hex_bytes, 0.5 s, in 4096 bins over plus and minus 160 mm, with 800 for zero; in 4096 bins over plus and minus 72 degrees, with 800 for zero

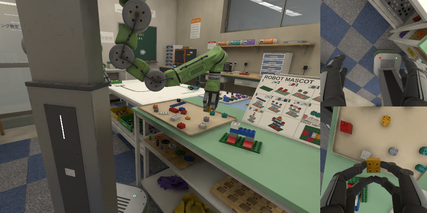R 260 262 817, -1 100 1, 52 0 85, 25, tips 19 -21 146, 18 21 146, -18 5 141, -18 -6 141. L -426 213 1183, 0 100 0, 96 0 -27, 126, tips 18 74 147, 18 -74 147, -18 -74 147, -18 74 147. Base. Camera 369, 0 30 95, 100 -1 0

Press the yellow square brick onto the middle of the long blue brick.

21C55875780380485EEB88008008008008008008008008008008008007FE8067FE800800800000800800800800800800800800800800800800800800800
